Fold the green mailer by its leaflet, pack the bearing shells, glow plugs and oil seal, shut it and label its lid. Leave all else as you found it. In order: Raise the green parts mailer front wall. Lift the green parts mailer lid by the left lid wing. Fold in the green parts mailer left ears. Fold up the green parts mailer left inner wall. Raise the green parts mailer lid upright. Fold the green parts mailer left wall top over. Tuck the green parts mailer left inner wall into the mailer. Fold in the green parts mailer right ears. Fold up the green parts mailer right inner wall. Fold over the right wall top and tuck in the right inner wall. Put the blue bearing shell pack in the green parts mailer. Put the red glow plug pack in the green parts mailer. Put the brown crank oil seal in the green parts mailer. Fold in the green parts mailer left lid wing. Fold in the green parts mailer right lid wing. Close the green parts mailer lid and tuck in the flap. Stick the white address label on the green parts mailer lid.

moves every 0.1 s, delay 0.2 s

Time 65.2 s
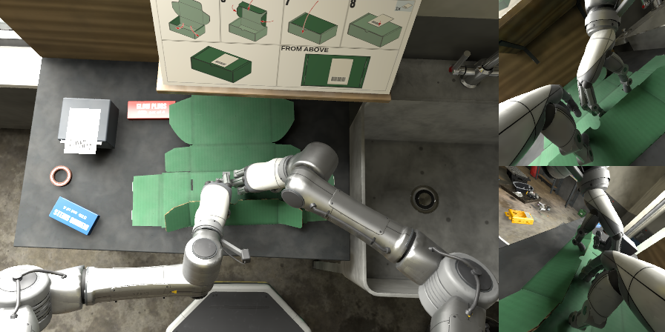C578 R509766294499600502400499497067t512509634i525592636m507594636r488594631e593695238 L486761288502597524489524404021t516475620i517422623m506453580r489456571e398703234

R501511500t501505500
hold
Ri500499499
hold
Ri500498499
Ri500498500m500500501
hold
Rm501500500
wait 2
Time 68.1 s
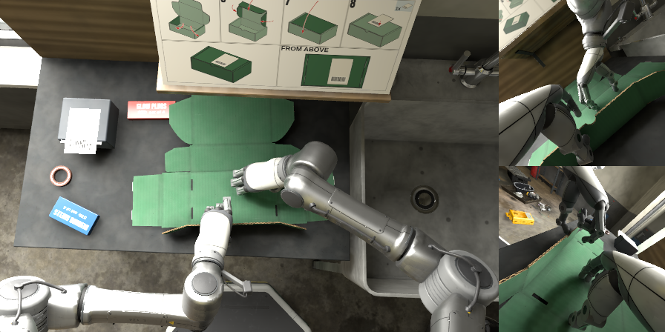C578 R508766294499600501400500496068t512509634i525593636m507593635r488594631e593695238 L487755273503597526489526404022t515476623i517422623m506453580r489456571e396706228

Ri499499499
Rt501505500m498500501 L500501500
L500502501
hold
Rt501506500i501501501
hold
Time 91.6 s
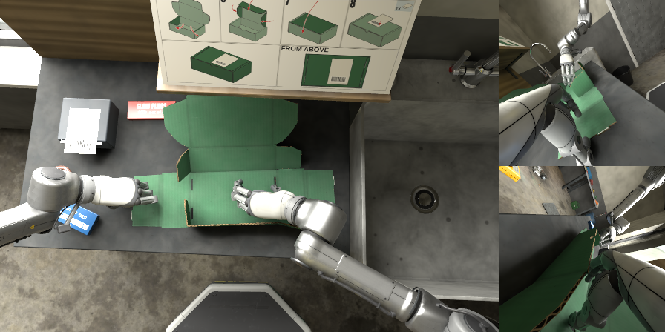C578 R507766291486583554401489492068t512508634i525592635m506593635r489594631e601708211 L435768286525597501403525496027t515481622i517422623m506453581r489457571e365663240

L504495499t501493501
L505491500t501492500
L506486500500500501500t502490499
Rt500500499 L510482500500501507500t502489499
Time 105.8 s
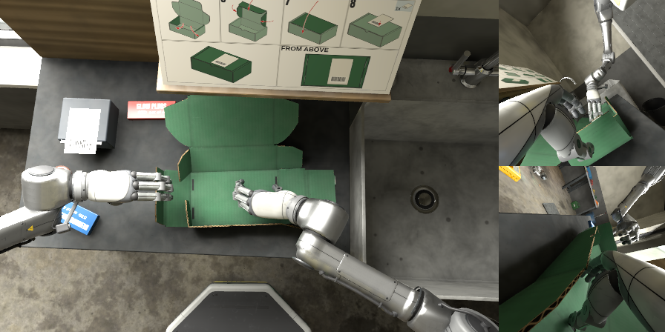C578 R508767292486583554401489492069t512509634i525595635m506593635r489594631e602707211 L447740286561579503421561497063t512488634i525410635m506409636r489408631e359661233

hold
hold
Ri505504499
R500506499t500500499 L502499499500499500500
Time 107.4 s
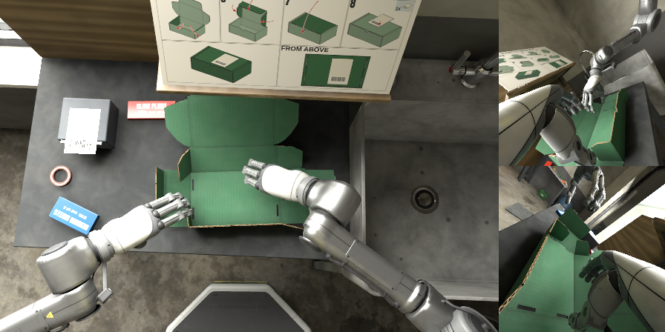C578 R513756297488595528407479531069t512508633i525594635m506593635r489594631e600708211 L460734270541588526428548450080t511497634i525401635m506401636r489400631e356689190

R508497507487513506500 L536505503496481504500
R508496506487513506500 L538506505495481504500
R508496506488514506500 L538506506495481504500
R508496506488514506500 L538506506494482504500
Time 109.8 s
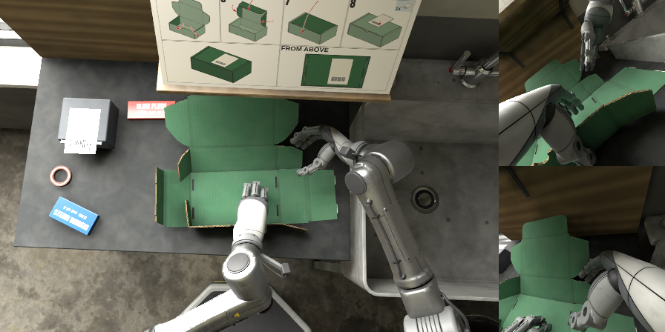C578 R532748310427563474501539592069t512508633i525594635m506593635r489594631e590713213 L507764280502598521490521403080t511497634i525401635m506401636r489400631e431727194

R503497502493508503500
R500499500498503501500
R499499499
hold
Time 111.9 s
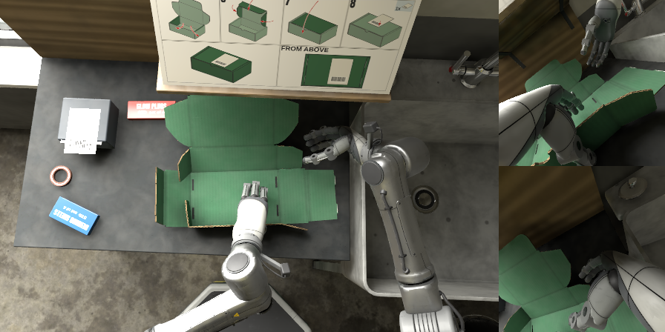C578 R538746314410542486521568570069t512508633i525594635m506593635r489594631e587714214 L507764280502598521490521403080t511497634i525401635m506401636r489400631e431727194

R499505523497502501500
R498507529
R496507528
R487505520
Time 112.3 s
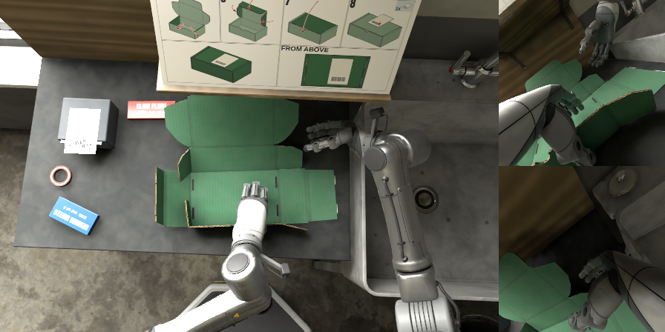C578 R539747322407535492524577560069t512508633i525594635m506593635r489594631e585713219 L507764280502598521490521403080t511497634i525401635m506401636r489400631e431727194

R478502511501499500500
R472500504500498500500
R469499501500498500500
R468499499500498500500
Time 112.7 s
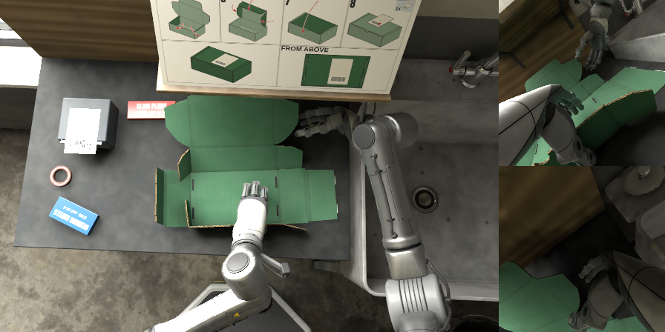C578 R533749330407534491522577560069t512508633i525594635m506593635r489594631e580709228 L507764280502598521490521403080t511497634i525401635m506401636r489400631e431727194

R469499498500497500500
R473498499500497500500
R479498499500498500500t500503501i500498500m500498500r500498500
R488499499500499500500t501506501i500495500m500495500r500495500
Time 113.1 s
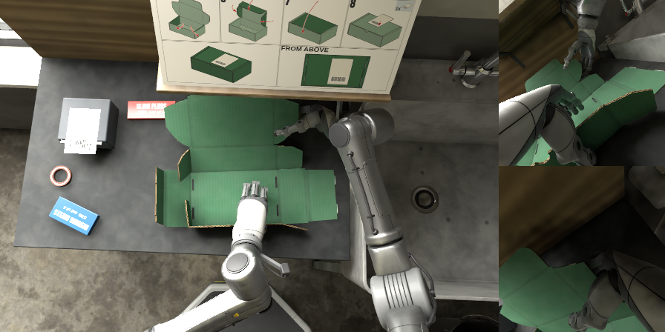C578 R520749330407534487520577560069t512508633i525594635m506593635r489594631e573709231 L507764280502598521490521403080t511497634i525401635m506401636r489400631e431727194

R496500499i500495500
R499500500t501504500i500495500m500495500r500495500
Rt501503500i500495500m500495500r500495500
R499500499t501503500i500495500m500495500r500495500
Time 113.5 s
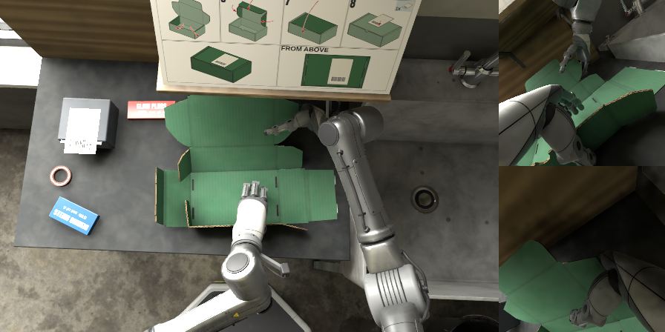C578 R516749330407534485519577561059t512514634i525589635m506589635r489590631e570709232 L507764280502598521490521403080t511497634i525401635m506401636r489400631e431727194

R499501499t501504500i500495500m500495500r500495500
Rt501504500i500495500m500495500r500495500
R500500500t501504500i500495500m500495500r500495500
Rt501504500i500495500m500495500r500495500
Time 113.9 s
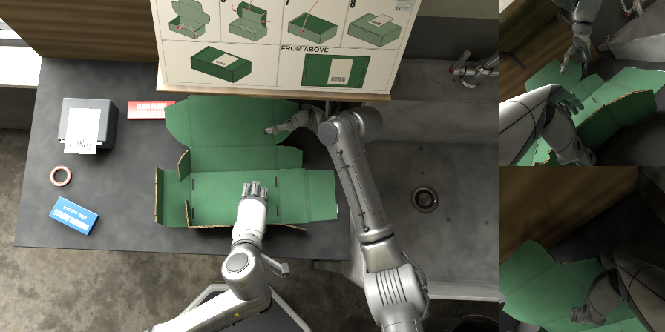C578 R516750331407534485519577561049t513518634i525583635m506583635r489584631e570709233 L507764280502598521490521403080t511497634i525401635m506401636r489400631e431727194

R499500500t501504500i500495500m500495500r500495500
R499499499501500500500t501504500i500495500m500495500r500495500
R499498498502500500500t501504500i500495500m500495500r500495500
R500497497502500500500t501504500i500495500m500495500r500495500
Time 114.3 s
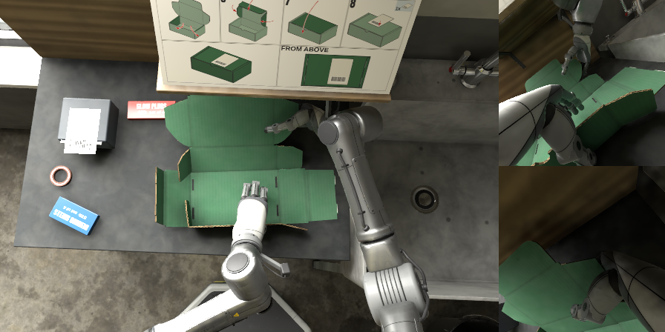C578 R516750331407534485519577561038t514522634i524577635m506576635r489577631e570708233 L507764280502598521490521403080t511497634i525401635m506401636r489400631e431727194

R500498497502500500500t501504500i500495500m500495500r500495500
R500498497502500500500t501504500i500495500m500495500r500495500
R499498498502500500500t501504500i500495500m500495500r500495500
R499498498502500500500t501504500i500495500m500495500r500495500
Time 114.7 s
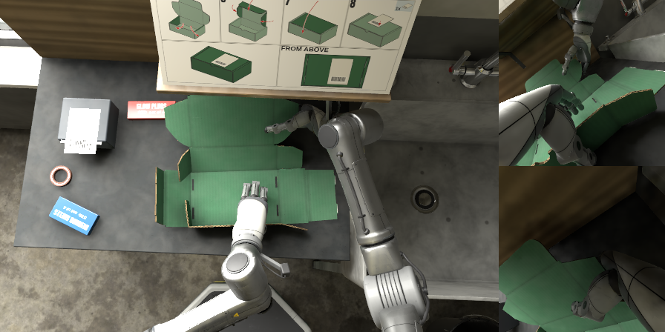C578 R516750330407534486519575563027t515527634i524570635m506570635r489571631e570709231 L507764280502598521490521403080t511497634i525401635m506401636r489400631e431727194

Rt501504500i500495500m500495500r500495500
Rt501504500i500495500m500495500r500495500
Rt501504500i500495500m500495500r500495500
Rt501504500i500495500m500495500r500495500
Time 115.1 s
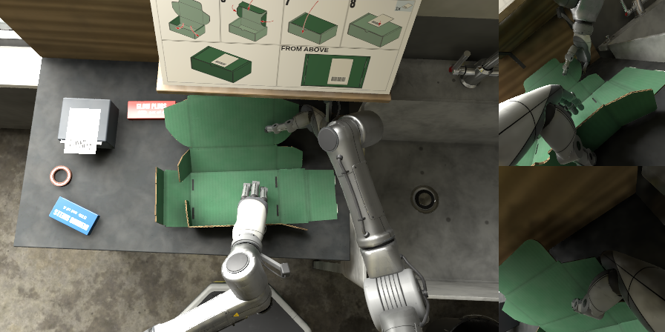C578 R516750330407534487519574564016t515532634i525564636m506564635r489565631e570710230 L507764280502598521490521403080t511497634i525401635m506401636r489400631e431727194

Rt501504500i500494500m500495500r500495500
Rt501504500i500494500m500495500r500494500
Rt501504500
Rt501505500r500499500
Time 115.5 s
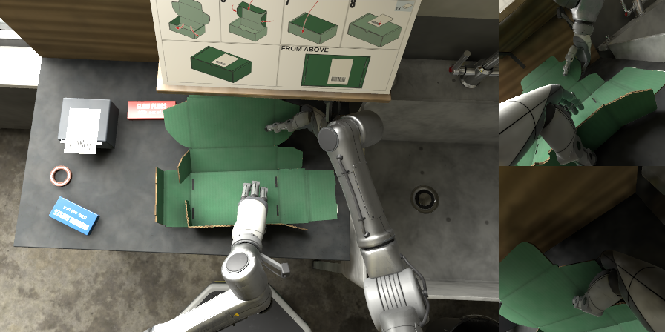C578 R516750330407534487519574564005t516537634i525558636m506558636r489559632e570710230 L507764280502598521490521403080t511497634i525401635m506401636r489400631e431727194

Rt501514495i498492496m500496497r500496498
Rt503528487i497484492m500492495r500494497
Rt505539479i495478488m499488493r500492496
Rt505537480i495479489r500494497
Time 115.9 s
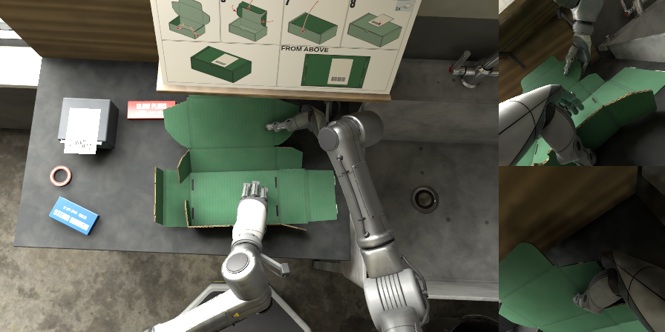C578 R516750330407534487518574564000t517539634i524554635m506555635r489557632e570710230 L507764280502598521490521403080t511497634i525401635m506401636r489400631e431727194

Rt504537481i494479489
Rt504536481i494478488
Rt504536481
Rt504536481
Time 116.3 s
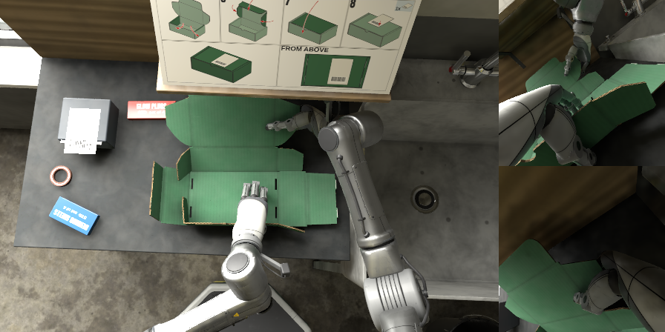C578 R516750330407534487518574565000t517541633i524554635m504554634r488555631e570710230 L507764280502598521490521403080t511497634i525401635m506401636r489400631e431727194

Rt504536481r501496498
R499497497503500500500t504536481
R499493494510500501500t504536481
R499489490515500501500t504536481i494477488
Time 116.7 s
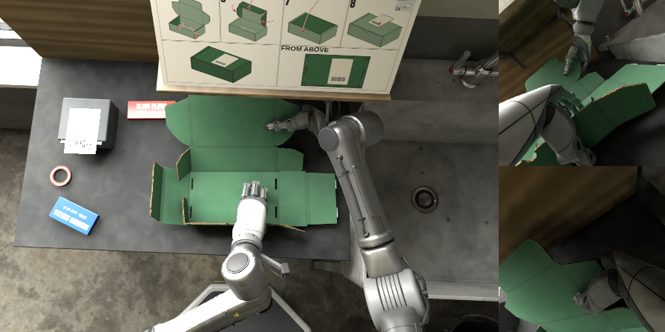C578 R516750330407534487518574565000t517541633i525554635m504554634r489555631e570710230 L507764280502598521490521403080t511497634i525401635m506401636r489400631e431727194

R499488487517500501500t503536481
R500489485517500501500t503536481r500497499
R500490485517500501500t503536481
R500490485517500501500t503536481
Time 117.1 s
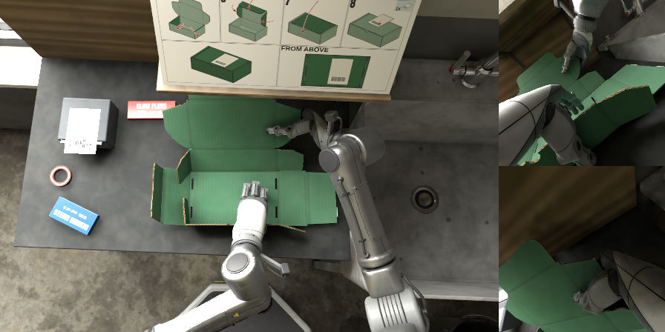C578 R516746326407536495518558579000t517541633i524554635m504554634r489554630e572715221 L507764280502598521490521403080t511497634i525401635m506401636r489400631e431727194

R499491484517500501500t503536481i494476487r500497499
R499493483517500501500t503536481
R499494483517499502500t503536481
R500495483516499502500t503536481r500496498
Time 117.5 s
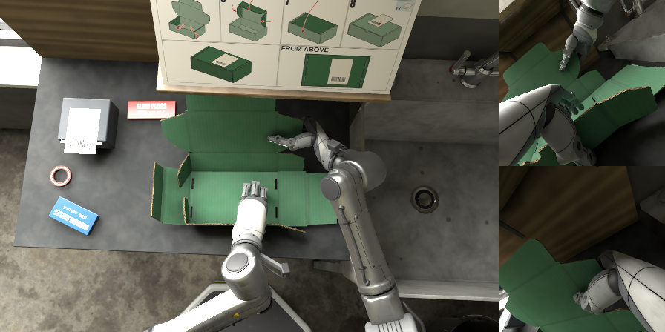C578 R516742321407536504518537591000t517541633i525554635m504554634r489554631e573721208 L507764280502598521490521403081t511498634i525401635m506401636r489400631e431727194

R500497483516500501500t503536481
R500498483517500501500t503536481
R500499483517500501500t502536481r500497499
R500500485514500501500t502536481
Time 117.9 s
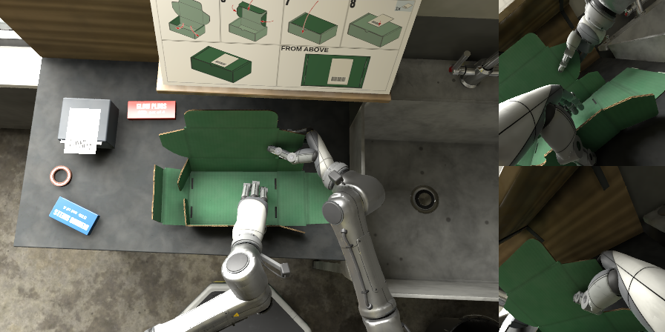C578 R516740314406533512517514597000t517541633i525554635m504554634r489554631e574724197 L507764280502598521490521403081t511498634i525401635m506401636r489400631e431727194

Rt502536481
Rt502536481
Rt502536481
Rt502536481
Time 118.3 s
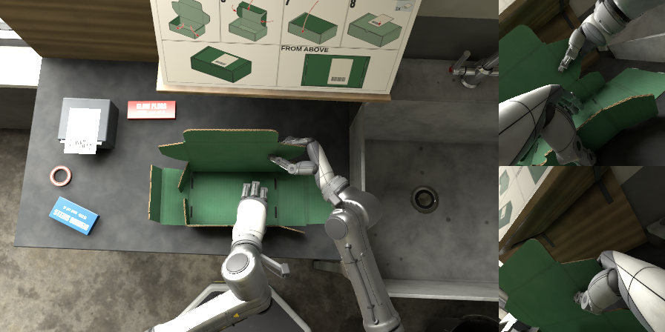C578 R516739310406529517518499598000t517541633i525554635m504554634r489554631e576725190 L507764280502598521490521403080t511498634i525401635m506401636r489400631e431727194

Rt502536481
Rt502536481i493475486
Rt502536481 L499499498
Rt501536481 L498498497500501500500
Rt501536481 L497498496500502500500
Rt501536481 L497499496500502500500
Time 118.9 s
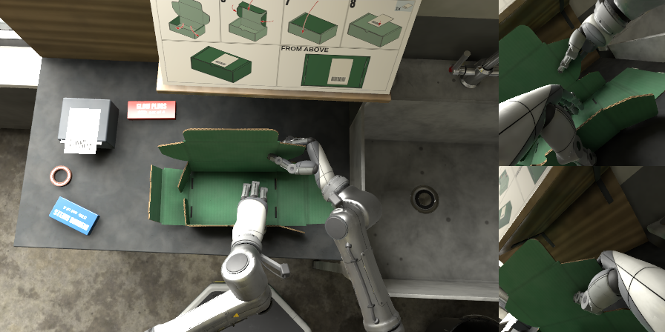C578 R516739310406529517517499598000t517541633i525554635m504554634r489554631e576725190 L507764279502598521489521403080t511498634i525401635m506401636r489400631e431727194

Rt501536481 L498493495500502500500
Rt501536481 L499481492
Rt501536481 L499469492
Rt501536481 L498459494e501499505
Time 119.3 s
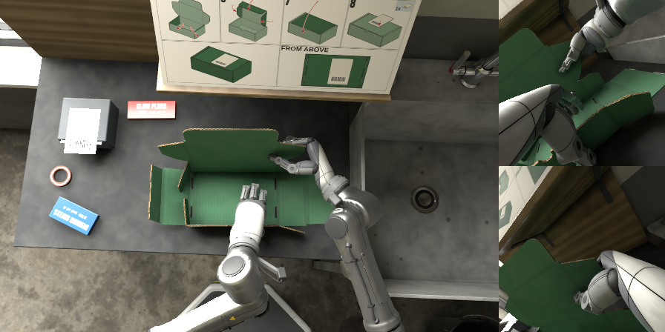C578 R516739310406529517517499598000t517541633i525554635m504554634r489554631e576725190 L506761278503598521486521403080t511497634i525401635m506401636r489400631e429728193

Rt501536481 L491457495501504500500e487497513
Rt501536481 L479464495503510499500e463495512
Rt500536481 L469475494505514498500e445492505
R499502498t500536481 L464484494505516497500
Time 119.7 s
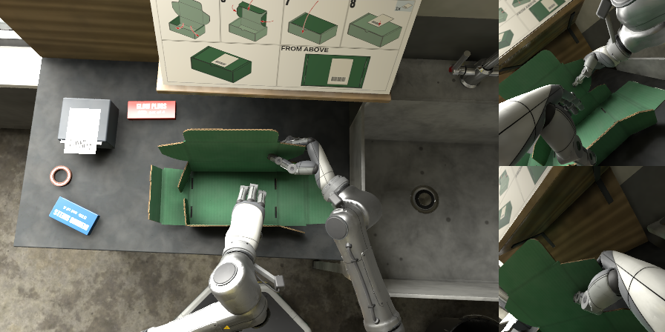C578 R517739310406529517517499598000t517541633i525554635m504554634r489554631e576725190 L504745275504597522482522404080t511497634i525401635m506401636r489400631e427727194

Rt500536481i493474485 L463490493505517497500
Rt500536481 L463493493506518496500
Rt500536481 L462493494506518496500
Rt500536481 L462493494505517496500
